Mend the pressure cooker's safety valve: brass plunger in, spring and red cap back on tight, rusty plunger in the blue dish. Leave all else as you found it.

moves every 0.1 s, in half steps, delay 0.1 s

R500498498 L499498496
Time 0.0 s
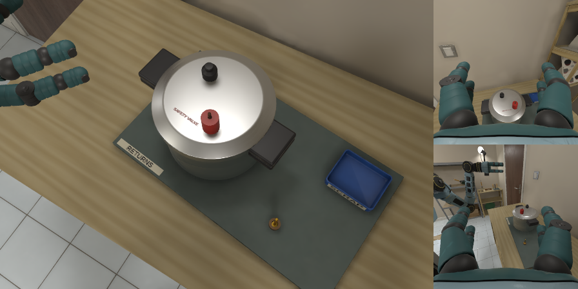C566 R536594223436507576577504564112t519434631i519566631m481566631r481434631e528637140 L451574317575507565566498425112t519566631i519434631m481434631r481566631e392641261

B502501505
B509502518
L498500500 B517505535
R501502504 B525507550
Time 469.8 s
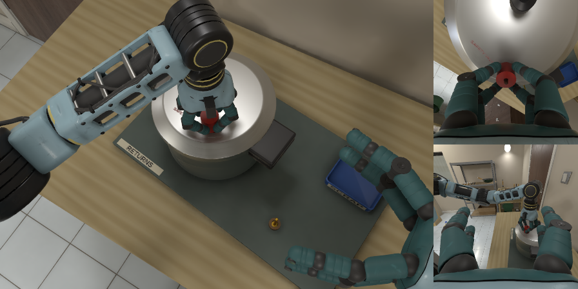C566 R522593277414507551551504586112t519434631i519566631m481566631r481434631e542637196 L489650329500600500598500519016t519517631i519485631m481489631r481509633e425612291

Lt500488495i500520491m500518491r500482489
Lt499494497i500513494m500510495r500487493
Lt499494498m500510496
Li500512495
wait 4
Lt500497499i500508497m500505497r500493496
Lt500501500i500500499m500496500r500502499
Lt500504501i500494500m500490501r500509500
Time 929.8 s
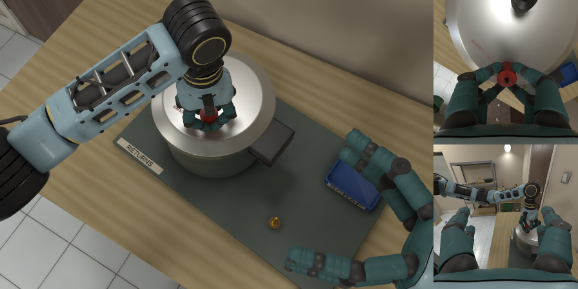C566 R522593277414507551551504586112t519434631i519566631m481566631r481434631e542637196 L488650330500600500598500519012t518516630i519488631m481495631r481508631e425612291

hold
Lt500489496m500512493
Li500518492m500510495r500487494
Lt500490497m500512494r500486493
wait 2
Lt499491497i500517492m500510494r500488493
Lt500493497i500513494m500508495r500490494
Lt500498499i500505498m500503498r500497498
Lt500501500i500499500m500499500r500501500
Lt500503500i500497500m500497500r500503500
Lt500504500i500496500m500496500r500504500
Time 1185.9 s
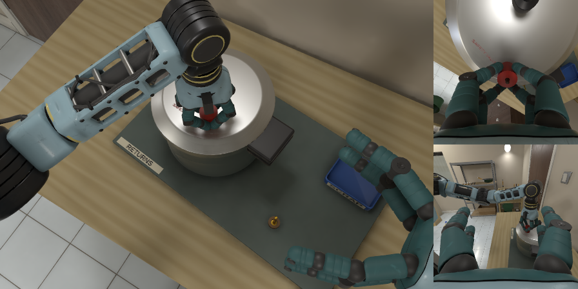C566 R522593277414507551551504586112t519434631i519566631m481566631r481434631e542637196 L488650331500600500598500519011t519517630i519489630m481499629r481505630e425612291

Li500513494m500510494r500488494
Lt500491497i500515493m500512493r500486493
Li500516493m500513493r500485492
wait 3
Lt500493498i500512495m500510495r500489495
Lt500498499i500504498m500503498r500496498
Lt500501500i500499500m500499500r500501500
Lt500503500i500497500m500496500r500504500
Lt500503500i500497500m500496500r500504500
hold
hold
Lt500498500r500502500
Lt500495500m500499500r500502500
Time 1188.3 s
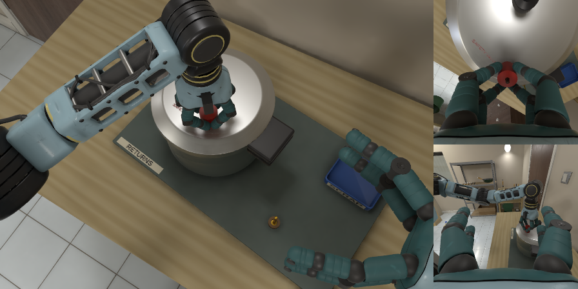C566 R522593277414507551551504586112t519434631i519566631m481566631r481434631e542637196 L488650331500600500598500519017t519519631i519486631m481494631r481508632e425611291

Lt500491497i500515494m500512493r500487493
Lt500489496i500519492m500517490r500483490
Lt499494498i500512495m500511494r500488493
Lt499493498i500513495m500507497r500491496
Lt499492498i500514494m500510495r500488494
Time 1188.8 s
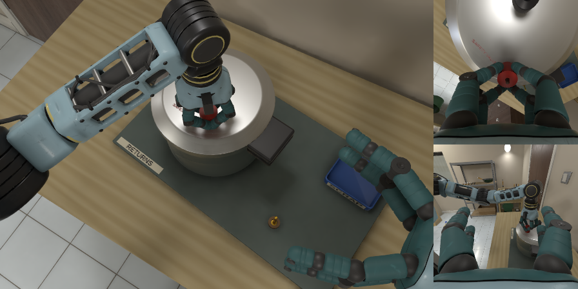C566 R522593277414507551551504586112t519434631i519566631m481566631r481434631e542637196 L488650331500600500598500519012t519516630i519488631m481499629r481506630e425612291

Lt500491497i500516493m500512494r500486493
Lt500490496i500517492m500513493r500485492
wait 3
Lt499493498i500513495m500509495r500489494
Lt500498499i500504498m500503498r500496498
Lt500501500i500499500m500499500r500501500
Lt500503500i500497500m500497500r500503500
Lt500503500i500497500m500496500r500504500
hold
Lm500497500r500503500
Lt500499500r500503500
Lt500496500
hold
Lt500497500r500501501
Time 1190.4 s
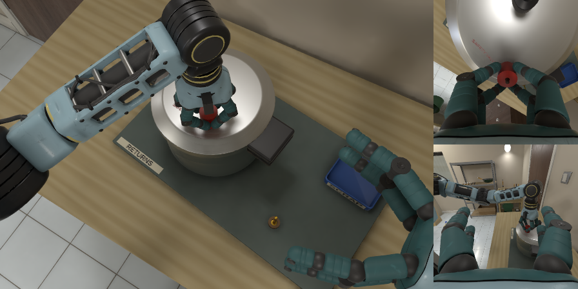C566 R522593277414507551551504586112t519434631i519566631m481566631r481434631e542637196 L488650331500600500598500519016t519517631i519485631m481494629r481511630e425612291

Lt500497500
Lt499501500i500504500m500500502r500498501
Lt499502501r500497501
Li500504500m500501501r500496500
Li500499500m500502501r500495500
Lt500497499i500503499m500502499r500496498
Lt500492497i500510496m500508496r500490495
Lt500489496i500517493m500515492r500484492
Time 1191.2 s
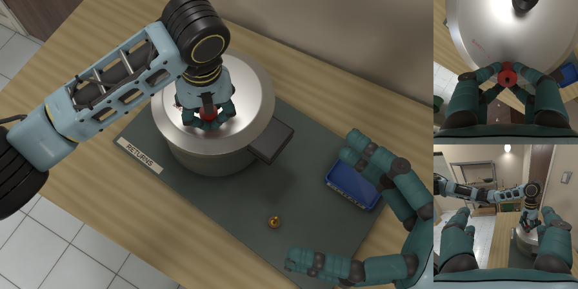C566 R522593277414507551551504586112t519434631i519566631m481566631r481434631e542637196 L488650331500600500598500519013t519517631i519487631m481495631r481508631e425611291

Lm500513493r500485493
Lt500493497i500513494m500508495r500490495
Lt500492497i500514494m500509495r500489494
Lt500493498i500512495m500508496r500490495
Lt500492497i500514494m500510495r500489494
Lt499494498i500511495m500507496r500491495
hold
Lt499493498i500513495m500508496r500490495
Lt500491497i500516493m500511494r500487494
Lt500492497i500514494m500509495r500489494
Lt500496498i500507497m500505497r500494497
Lt499500500i500499500m500500499r500500499
Lt500502500i500498500m500498500r500502500
Lt500504500i500497500m500496500r500504500
Lt500503500r500503500
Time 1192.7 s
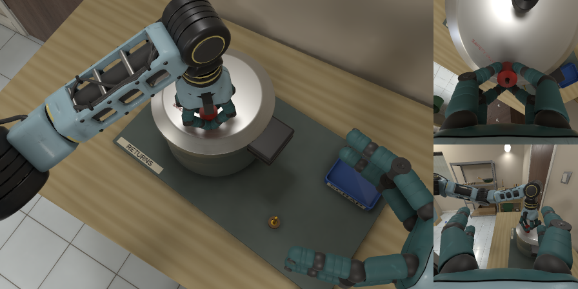C566 R522593277414507551551504586112t519434631i519566631m481566631r481434631e542637196 L488650331500600500598500519016t519519630i519486631m481497629r481507630e425612291

Li500498500m500497500r500503500
Lt500499500m500498500
Lt500496500r500502500
Lr500501500
Lt500497500
hold
Lt500497499m500501500
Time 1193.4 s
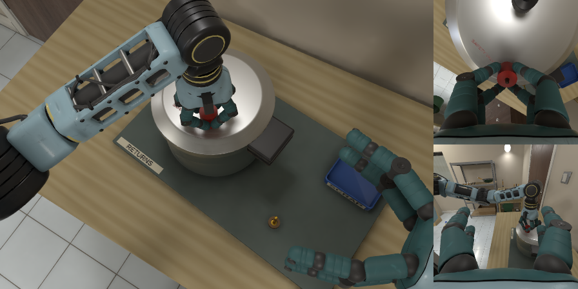C566 R522593277414507551551504586112t519434631i519566631m481566631r481434631e542637196 L488650331500600500598500519016t519517630i519485631m481494629r481509630e425611291

Lt500501500i500504500m500500502r500499502
hold
Li500504501m500501502r500498502
Li500499500m500503501r500496500
Lt500499500i500503499m500501500r500497499
Lt500494499i500510496m500508496r500491496
Lt500490497i500517493m500514492r500485492
hold
Lt500493498i500513495m500511495r500487494
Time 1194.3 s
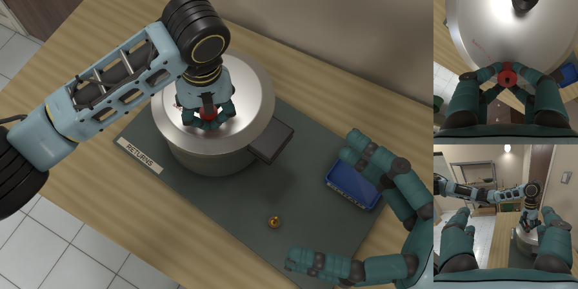C566 R522593277414507551551504586112t519434631i519566631m481566631r481434631e542637196 L488650331500600500598500519012t519517631i519488631m481495631r481508631e425612291

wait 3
Lt500495498i500510496m500508496r500490496
Lt500498500i500503499m500503499r500497499
Lt500501500i500499500m500499500r500501500
Lt500503500i500497500m500497500r500503500
Lt500504500i500496500m500496500r500504500
hold
Lt500502500m500497500r500503500
Lt500498500r500503500
Lt500496500
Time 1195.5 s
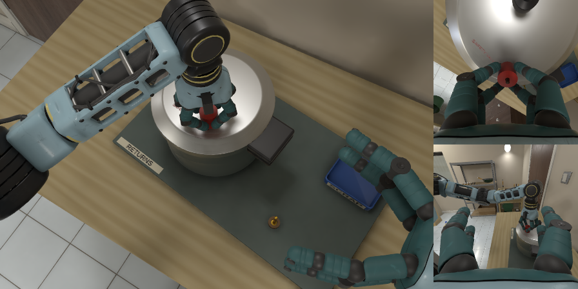C566 R522593277414507551551504586112t519434631i519566631m481566631r481434631e542637196 L488650331500600500598500519020t519520631i519484631m481490631r481511631e425612291

hold
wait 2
Lt499500500i500506500m500504501r500496501
Lr500496500
Li500506500m500504500r500495500
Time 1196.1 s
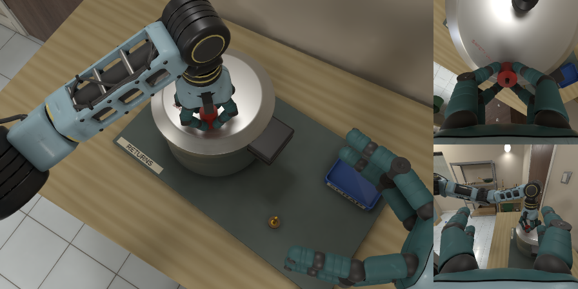C566 R522593277414507551551504586112t519434631i519566631m481566631r481434631e542637196 L488650331500600500598500519015t519518631i519487632m481492631r481511632e425611291

Li500501500m500504500r500494500
Li500500499r500493499
Lt500497499i500506498m500504498r500495498
Lt500493497i500514494m500510494r500490494
Lt500491497i500516493m500513493r500488493
Li500515494m500511494
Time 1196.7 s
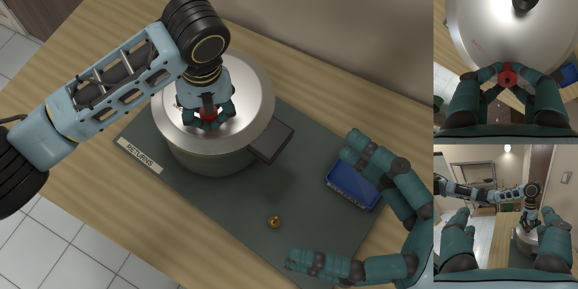C566 R522593277414507551551504586112t519434631i519566631m481566631r481434631e542637196 L488650331500600500598500519011t519516630i519489631m481497630r481507631e425612291

Lm500509496
Lr500491496
Lm500507496
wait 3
Lt500494498i500511495m500506497r500493497
Lt500498499i500504498m500502499r500498499
Lt500501500i500499500m500499500r500501500
Lt500503500i500497500m500497500r500503500
Lt500504500i500497500m500496500r500504500
hold
Li500498500
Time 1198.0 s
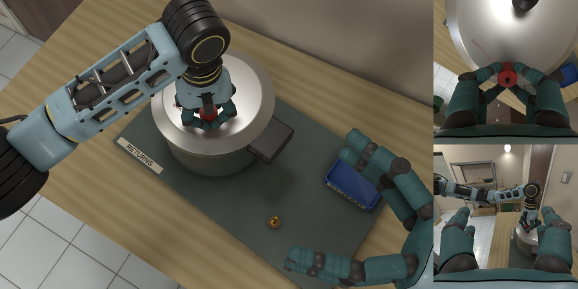C566 R522593277414507551551504586112t519434631i519566631m481566631r481434631e542637196 L488650331500600500598500519019t519521630i519485631m481494630r481510630e425612291

Lt500497500r500502500
Lt500495500m500499500
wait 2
Lr500501500
Lt500501500i500506499m500501501r500498501
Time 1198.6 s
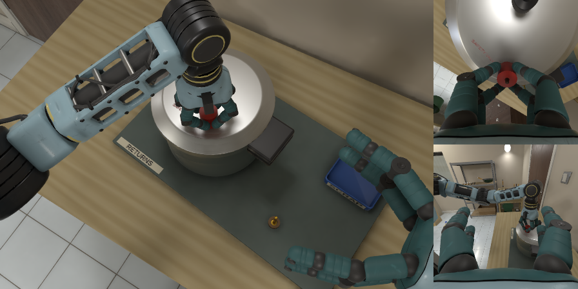C566 R522593277414507551551504586112t519434631i519566631m481566631r481434631e542637196 L488650331500600500598500519016t519518631i519485631m481493630r481511630e425611291

hold
Li500506500m500502501r500497501
Li500499500m500502501r500496500
Li500499500r500495500
Li500503499m500499500r500498499
Lt500495498i500511496m500507496r500492496
Lt500491497i500517493m500513493r500486493
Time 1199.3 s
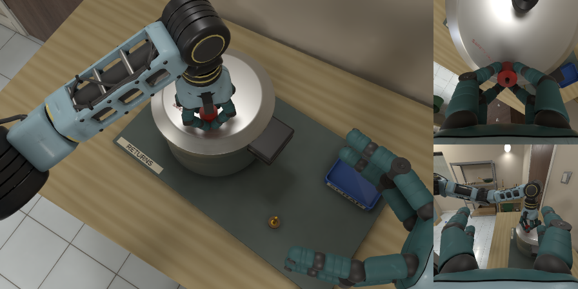C566 R522593277414507551551504586112t519434631i519566631m481566631r481434631e542637196 L488650331500600500598500519014t519518631i519488631m481495631r481509631e425611291

Lt500493498i500515494m500512494r500487494
hold
Lt500493498i500514494m500508496
Lt499492497i500516493m500508496r500489494
Lt499491497i500517492m500511494r500486493
Li500518491m500512493r500486492
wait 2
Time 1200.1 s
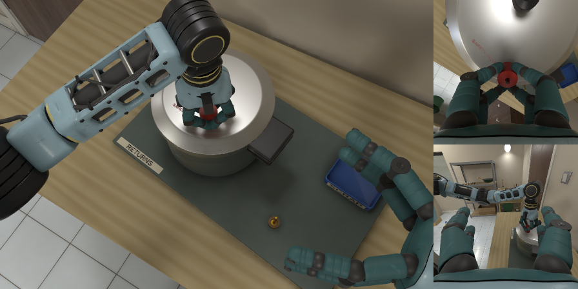C566 R522593277414507551551504586112t519434631i519566631m481566631r481434631e542637196 L488650331500600500598500519013t519517630i519488631m481498629r481506630e425612291

hold
Lt500495499i500509497m500506497r500493497
Lt500499500i500499500m500499500r500500501
Lt500502500i500498500m500498500r500502500
Lt500504500i500497500m500496500r500504500
hold
Lm500497500
Lt500498499i500499499r500503500
Lt500495499m500498500r500503500
Lt500495500
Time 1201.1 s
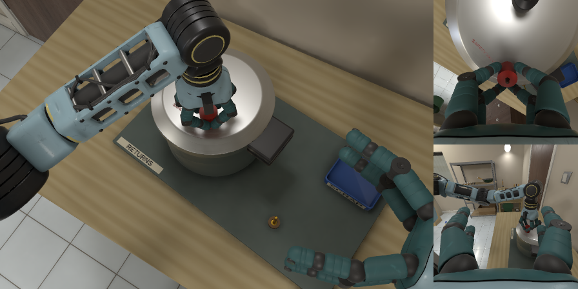C566 R522593277414507551551504586112t519434631i519566631m481566631r481434631e542637196 L488650331500600500598500519016t519518630i519485631m481494629r481510630e425612291

hold
Lm500501500r500501500
Lm500501500r500500501
Lt500501500i500504500m500500502r500498501
Lm500500502
Lm500501502r500497501
Lt500501500i500498500m500502501r500496500
Lr500495500
Li500502499r500498499
Lt500495499i500509497m500508496r500492496
Lt500491497i500516494m500514492r500486492
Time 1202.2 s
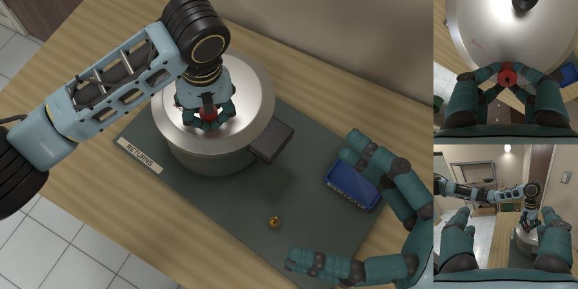C566 R522593277414507551551504586112t519434631i519566631m481566631r481434631e542637196 L488650331500600500598500519015t519518631i519487630m481495631r481509631e425611291

Li500513496m500512494r500487494
hold
Lt499492498i500513495m500510495r500489495
Lt499491497i500515493m500512493r500487493
Lt499490496i500516492m500513492r500485492
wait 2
Lt500494498i500511495m500508496r500491495
Lt500493498i500513494m500511495r500488494
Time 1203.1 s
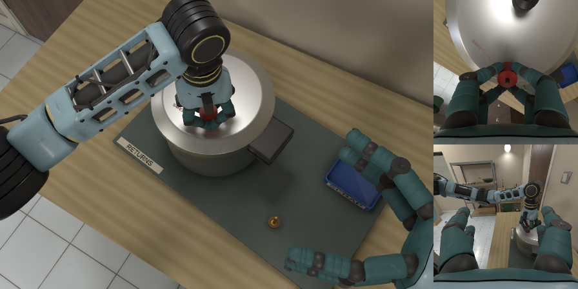C566 R522593277414507551551504586112t519434631i519566631m481566631r481434631e542637196 L488650331500600500598500519013t519517631i519488631m481498629r481506630e425612291

Lt500494498i500512495m500509495r500490495
Lt500495498i500510496m500507496r500492496
Lt500498500i500503499m500502499r500497499
Lt500501500i500499500m500499500r500501500
Lt500503500i500497500m500496500r500503500
Lt500503500i500497500r500504500
Lm500497500
Lm500497500r500503500
Lt500498500r500503500
Lt500496500m500499500r500502500
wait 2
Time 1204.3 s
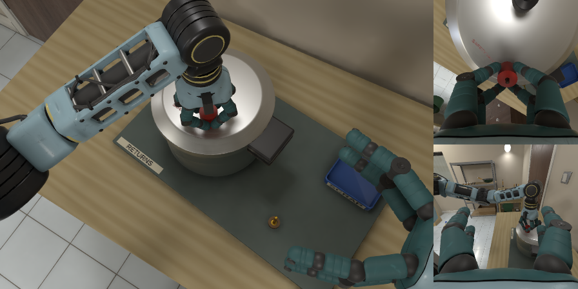C566 R522593277414507551551504586112t519434631i519566631m481566631r481434631e542637196 L488650331500600500598500519016t519517631i519485631m481494629r481510630e425612291

Lt500498499
Lt499501500i500504500m500501502r500499501
hold
Lr500498501
Li500499500m500502500r500497500
Lr500496500
Lr500495500
Lr500495500
Lt500496499i500507498m500507497r500494497
Lt500492497i500514494m500513493r500488493
Lt500489496i500518492m500518490r500483490
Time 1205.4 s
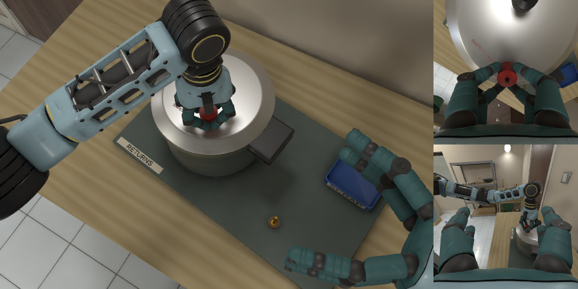C566 R522593277414507551551504586112t519434631i519566631m481566631r481434631e542637196 L488650331500600500598500519014t519517631i519487631m481495631r481508631e425611291

Lt500493498i500511496m500512494r500488494
Lt500493498i500511496m500509495r500490495
Lt500494498i500510496m500508496r500491496
hold
Lt499493498i500512495m500510495r500489495
Lt499494498i500510496m500509496r500491495
Lt499493498i500512495m500510495r500489494
Lt500491497i500515494m500513493r500487493
Lt500492497i500513495m500511494r500488494
Lt500496498i500506497m500506497r500494497
Lt499500500i500499500m500499500r500500499
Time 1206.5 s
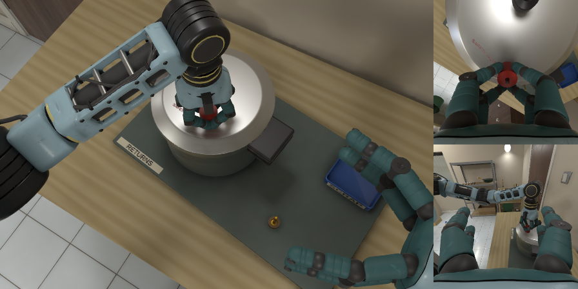C566 R522593277414507551551504586112t519434631i519566631m481566631r481434631e542637196 L488650331500600500598500519014t519517630i519487631m481498630r481506630e425612291

Lt500502500i500497500m500497500r500502500
Lt500504500i500496500m500496500r500504500
hold
Lm500497500r500504500
Lt500499500m500497500
Lt500496500
Lt500495500
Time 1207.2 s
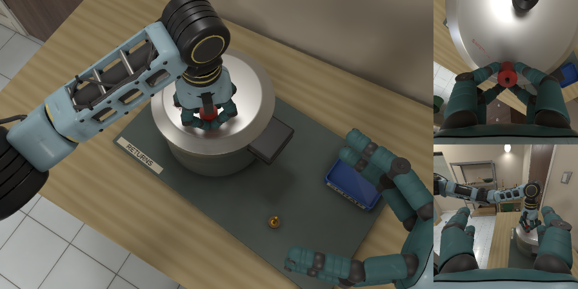C566 R522593277414507551551504586112t519434631i519566631m481566631r481434631e542637196 L488650331500600500598500519020t519520630i519484631m481494629r481510630e425612291

Lt500497500
Lt500498500m500500501
Lt500498500
Lt500501501i500504501m500501502r500499502
Lm500502501
Lt500501500i500504500r500498501
Lr500495500
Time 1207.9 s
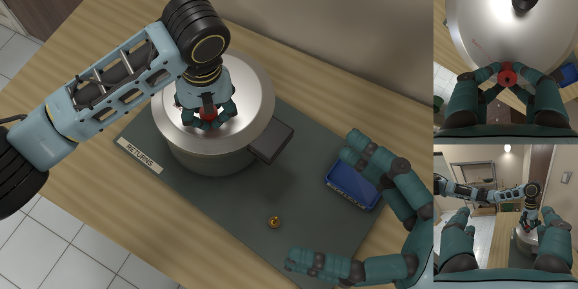C566 R522593277414507551551504586112t519434631i519566631m481566631r481434631e542637196 L488649331500600500598500519016t519519631i519487631m481495631r481510631e425611291

Li500500499r500494500
Lt500495498i500507497m500506497r500494497
Lt500491497i500514494m500513493r500488493
Lt500488496i500519492m500518490r500483490
Lt500493498i500513495m500512494r500488494
Lt499493498
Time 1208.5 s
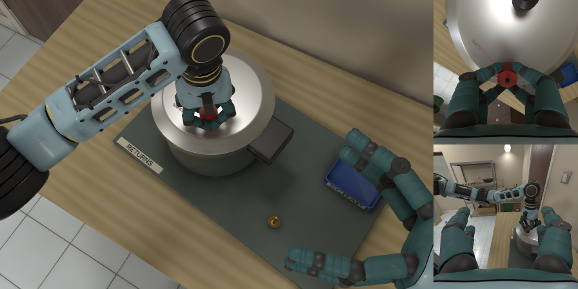C566 R522593277414507551551504586112t519434631i519566631m481566631r481434631e542637196 L488650331500600500598500519011t519516630i519489630m481499629r481505630e425612291

Lr500491496
Lm500509495r500490495
Lm500508496r500491496
Lt500493498
Lt500492498i500513495m500510495r500490495
Lt500491497i500515494m500512494r500488494
Lt500493497i500512495m500509495r500490495
Lt500498499i500504498m500503498r500496498
Lt500501500i500499500m500499500r500501500
Lt500503500i500497500m500497500r500503500
Lt500504500i500496500m500496500r500504500
hold
Lm500496500r500504500
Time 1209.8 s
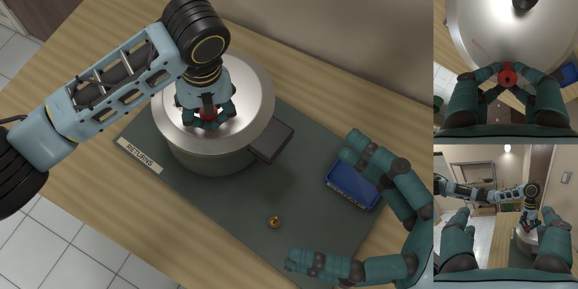C566 R522593277414507551551504586112t519434631i519566631m481566631r481434631e542637196 L488650331500600500598500519020t519521630i519484631m481495629r481509630e425612291

Lt500498500
Lt500496500r500503500
hold
Lr500501501
Lt500498500
Lt499501500i500505500m500501502r500499501
Lr500497501
Lm500502501
Li500499500m500502500r500496500
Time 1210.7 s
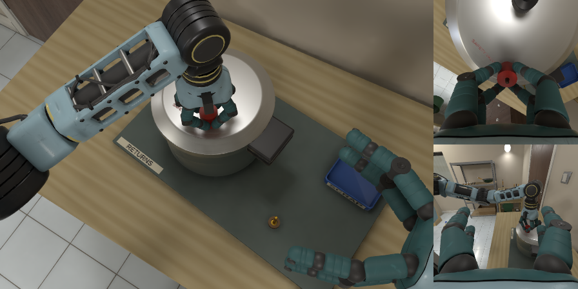C566 R522593277414507551551504586112t519434631i519566631m481566631r481434631e542637196 L488650331500600500598500519016t519519631i519487631m481494631r481510631e425611291

Lt500501500i500499500m500502500r500495500
Lt500498499i500505498m500504498r500495498
Lt500494498i500512496m500510495r500490495
Lt500492497i500514494m500513493r500487493
Lt500493498m500512494
Li500512495r500488494
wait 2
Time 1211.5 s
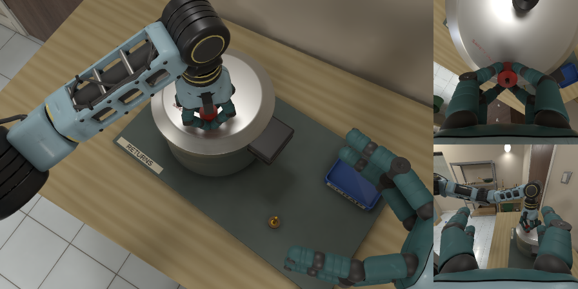C566 R522593277414507551551504586112t519434631i519566631m481566631r481434631e542637196 L488650331500600500598500519012t519517630i519489630m481496630r481507631e425612291

Lm500510495
Lt500495498i500510496m500505497r500493497
Lt500498499i500503499m500502499r500498499
Lt500501500i500499500m500499500r500501500
Lt500503500i500497500m500496500r500504500
Lr500503500
Lt500502500
Li500499500
Lt500498500
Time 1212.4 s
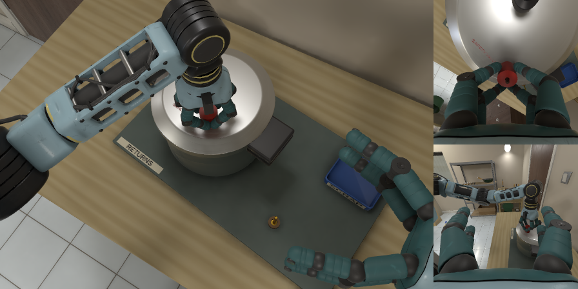C566 R522593277414507551551504586112t519434631i519566631m481566631r481434631e542637196 L488650331500600500598500519016t519518630i519485631m481494629r481509630e425612291

Lt500495500r500501500
Lr500501500
Lt500503501i500504500m500501502r500498501
hold
Lr500497501
Li500499500r500495500
L498500500t500496499i500506497m500505497r500494497
Lt500491498i500513495m500512494r500488494
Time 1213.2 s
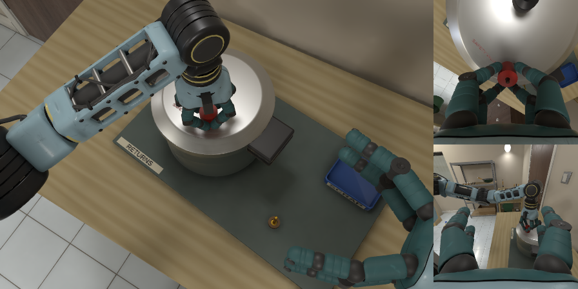C566 R522593277414507551551504586112t519434631i519566631m481566631r481434631e542637196 L488650331500600500598500519018t519521631i519486631m481494631r481508632e425611291

Lt500488496i500518492m500517490r500483490
Lm500516491
Lt500491497i500517492m500516491r500483491
Lm500513493
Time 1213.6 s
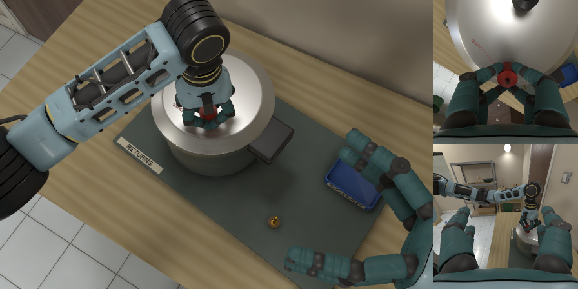C566 R522593277414507551551504586112t519434631i519566631m481566631r481434631e542637196 L488650331500600500598500519010t519516630i519489630m481499629r481505630e425612291

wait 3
Lt499494498i500513495m500510495r500488494
L498498500500496500500t500498499i500504498m500503498r500496498
Lt500501500i500499500m500499500r500501500
Lt500503500i500497500m500497500r500504500
L498498500500504498500t500503500i500497500m500497500
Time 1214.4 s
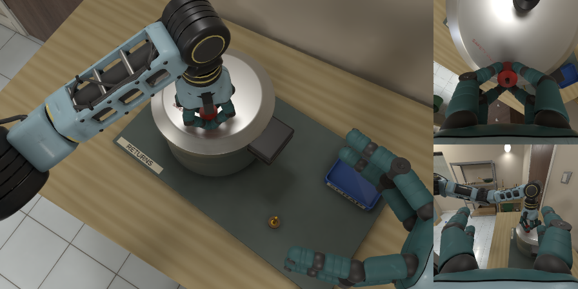C566 R522593277414507551551504586112t519434631i519566631m481566631r481434631e542637196 L488650331500600500598501521014t519517630i519488631m481498629r481506630e425611291

L498498500500540498500e495490506
L496498500500582500500m500497500r500503500
L496498500502614500500t500497500
L496500500500628500500t500495500
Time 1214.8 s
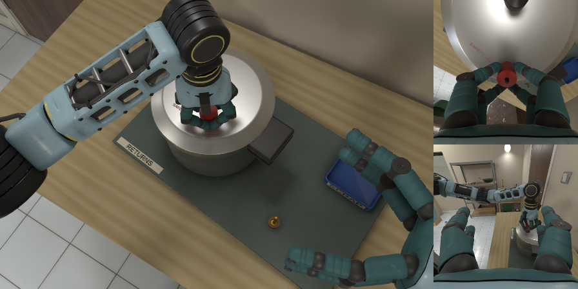C566 R522593277414507551551504586112t519434631i519566631m481566631r481434631e542637196 L488650331500600500600500495019t519520630i519485631m481496629r481510630e424610292

L496498500500632500500i500501499
L496498500500634500500r500499500
L498498498500634500500t500498499
L498498498500628500500t500497499i500502499e495482508
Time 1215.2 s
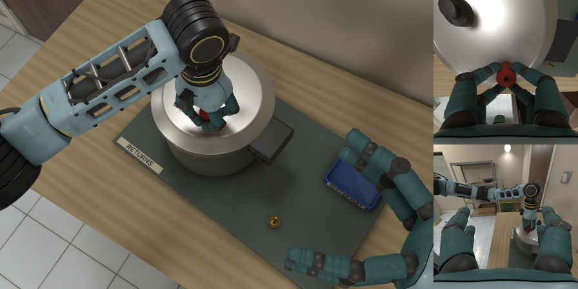C566 R522593277414507551551504586112t519434631i519566631m481566631r481434631e542637196 L488650331499600500570501429017t519516630i519484631m481495629r481510630e422608293

L498498498498592500500i500503499
L498498498498552500500i500504499
hold
Lt499502501i500501500m500501502r500497501
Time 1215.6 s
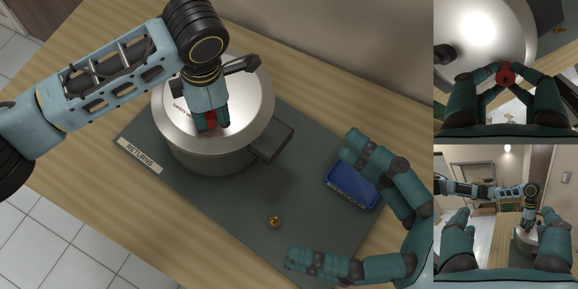C566 R522593277414507551551504586112t519434631i519566631m481566631r481434631e542637196 L488650331499600500528500404016t520515630i519483631m481494629r481510630e422607294

Lt499503501i500499500
Lr500497501
Lm500500501
Lt500496499i500508498m500506497r500493497
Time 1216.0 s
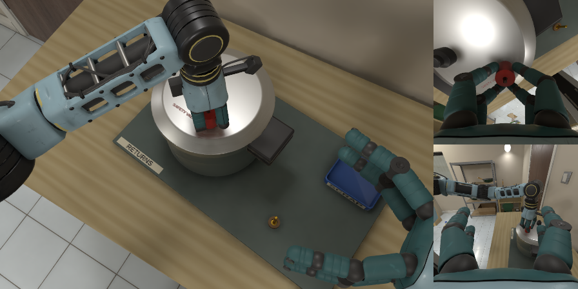C566 R522593277414507551551504586112t519434631i519566631m481566631r481434631e542637195 L488649331499600500527500404020t519518631i519482631m481494631r481508632e422607294

Lt500491497i500515495m500513493r500487493
Lt500489496i500519493m500517491r500483491
Lt500494498i500512496m500511494r500489494
Lt500494498i500512495m500512493r500488493
Li500513494m500514492r500486492
